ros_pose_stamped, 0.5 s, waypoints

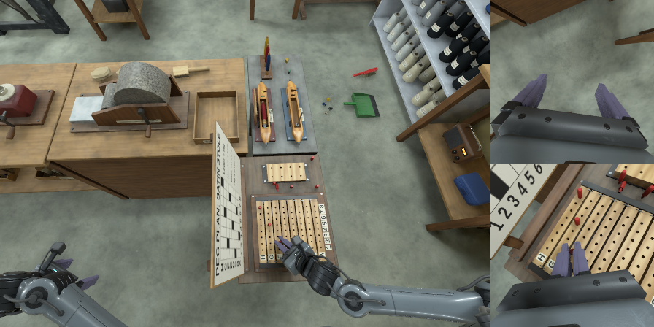R 222 -142 55, 54 31 -78, 50 -87 0, 10. L 267 504 124, 10 -5 -99, -63 -78 -3, 94. Base. Head -12 68. Camera 216 -12 888, 37 -8 -93, -21 -98 0
right_pose: {position: {x: 0.2220, y: -0.1416, z: 0.0548}, orientation: {x: -0.912, y: -0.243, z: -0.319, w: 0.086}}
right_gripper: {position: 0.0103}
left_pose: {position: {x: 0.2670, y: 0.5044, z: 0.1236}, orientation: {x: 0.941, y: -0.333, z: 0.057, w: 0.006}}
left_gripper: {position: 0.0940}
base: {forward: 0.0000, left: 0.0000, turn_left: 0.000}
head: {pan: -0.208, tilt: 1.187}

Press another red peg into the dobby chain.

right_pose: {position: {x: 0.2221, y: -0.1415, z: 0.0417}, orientation: {x: -0.912, y: -0.243, z: -0.319, w: 0.086}}
right_gripper: {position: 0.0001}
base: {forward: 0.0000, left: 0.0001, turn_left: 0.000}
